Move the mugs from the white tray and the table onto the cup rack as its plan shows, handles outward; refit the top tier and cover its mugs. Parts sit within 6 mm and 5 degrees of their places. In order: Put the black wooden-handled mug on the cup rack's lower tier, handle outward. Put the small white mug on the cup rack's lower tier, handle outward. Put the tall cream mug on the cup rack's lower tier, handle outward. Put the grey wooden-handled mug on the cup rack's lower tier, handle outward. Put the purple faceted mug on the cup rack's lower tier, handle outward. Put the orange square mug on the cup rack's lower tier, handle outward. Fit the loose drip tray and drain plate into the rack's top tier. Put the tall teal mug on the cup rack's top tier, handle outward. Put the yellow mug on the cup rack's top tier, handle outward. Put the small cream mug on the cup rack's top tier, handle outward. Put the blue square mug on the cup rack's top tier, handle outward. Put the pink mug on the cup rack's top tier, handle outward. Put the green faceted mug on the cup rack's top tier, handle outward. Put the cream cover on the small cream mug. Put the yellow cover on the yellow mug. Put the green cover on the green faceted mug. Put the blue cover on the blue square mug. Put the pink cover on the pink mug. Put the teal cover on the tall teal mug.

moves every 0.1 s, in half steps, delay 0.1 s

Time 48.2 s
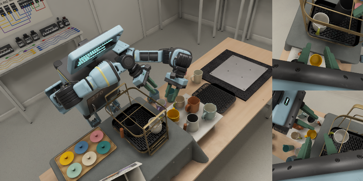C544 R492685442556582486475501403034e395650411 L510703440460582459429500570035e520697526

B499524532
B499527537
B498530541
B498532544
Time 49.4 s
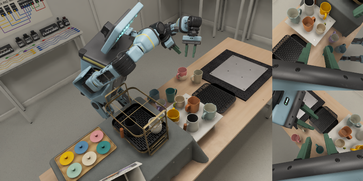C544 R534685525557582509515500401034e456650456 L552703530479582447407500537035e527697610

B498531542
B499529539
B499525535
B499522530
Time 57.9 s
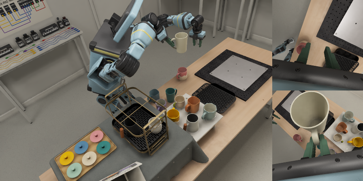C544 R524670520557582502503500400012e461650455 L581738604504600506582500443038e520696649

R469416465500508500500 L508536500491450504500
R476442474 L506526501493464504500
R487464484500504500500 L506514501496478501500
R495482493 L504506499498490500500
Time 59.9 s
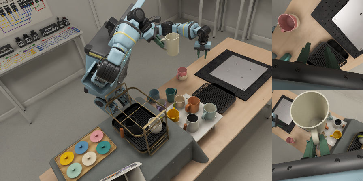C544 R507653489556582492485500401012e439644440 L584745570500600500593500464038e526701623

B499466452
B499465450
R498500501 B499464448
B499463447
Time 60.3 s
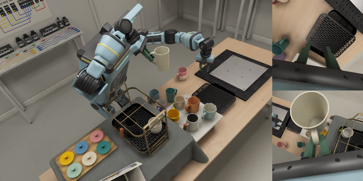C544 R490653461554582483471500404012e416644424 L578745530500600500587500450038e529701592

B499463447
B499463448
B499464449
B499466452
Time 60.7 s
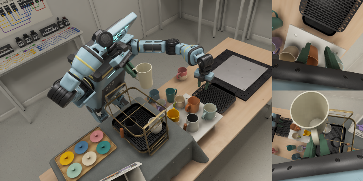C544 R468653434551582475456500410012e389644409 L566745489500600500578500437038e527701558

B499468455
B500471459
B500475463
B500479468
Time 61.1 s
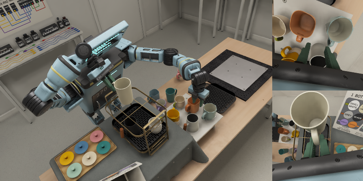C544 R443653413547582468443500418012e358644400 L549745453500600500568500426038e520701523

B500482474
B500486481
B500491487
B500496494
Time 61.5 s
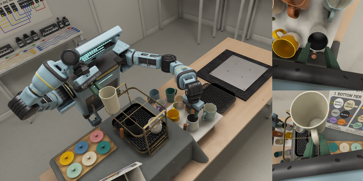C544 R433653406545582465438500421012e348644397 L540745439500600500563500423038e516701512

hold
hold
hold
hold
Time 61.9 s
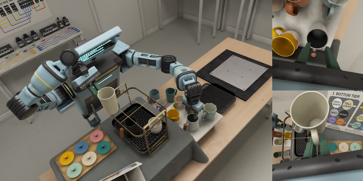C544 R432653406545582465438500422012e346644397 L540745439500600500563500422038e515701510

R497502497
R497508492500496500500
R492518482500488500500
R484534464500478500500
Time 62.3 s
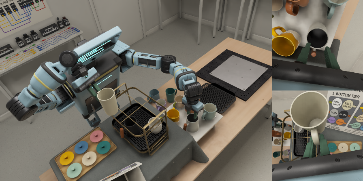C544 R432654405545582466440500420012e346645397 L540745438500600500563500422038e515701510

R476550449500470500500
R471564434501462501500
R466572424501456501500
R463578421503454500500
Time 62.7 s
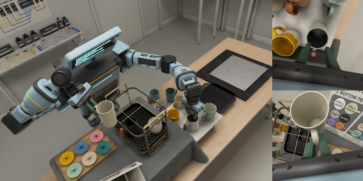C544 R426666392552582478461500408012e336658388 L540745438500600500563500422038e515701510

R464578423501452499500
R472582429500450500500e451566489
R485586441499450501500
R507590456500446500500
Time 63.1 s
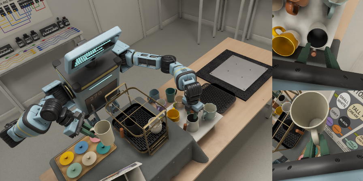C544 R419683376557582498497500400012e323675383 L540744438500600500563500422038e515700510

R527598470500442500500
R544602483500438500500
R553600494500438500500
R549588498500446500500
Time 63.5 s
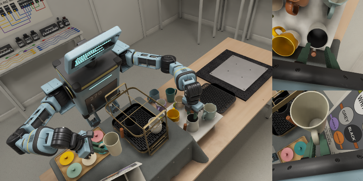C544 R426705370552582523540501408012e328686380 L540745438500600500563500422038e515700510

R541574499499454499500
R528552498499468499500e545514495
R518532498500480500500
R508512499
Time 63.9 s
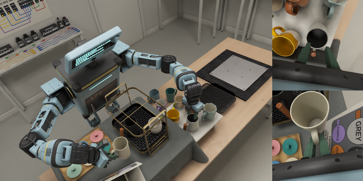C544 R434719370543582537565500424012e341692378 L540745438500600500563500422038e515700510

hold
R500500500499500499500
hold
L499502499
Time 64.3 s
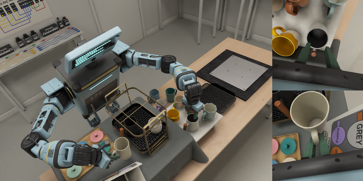C544 R435720370542582538567499426012e343692377 L540745438500600500563500422038e515701510

L490506494
L481510486
L464520474
L453534466500498500500
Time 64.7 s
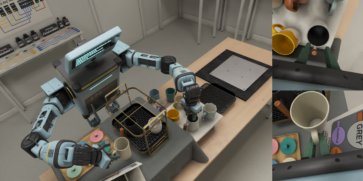C544 R435720370542582538567499426012e343692377 L537746436500600500563500422038e515701509

L457548470
L470558479
L487562491
L494558498
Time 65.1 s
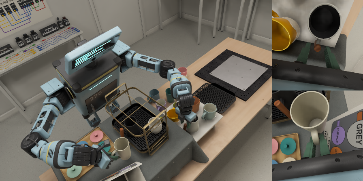C544 R435720370542582538567499426012e343692377 L529757430500600500564500423038e513706505

L500546500
L500536500
L500524500
L500516500
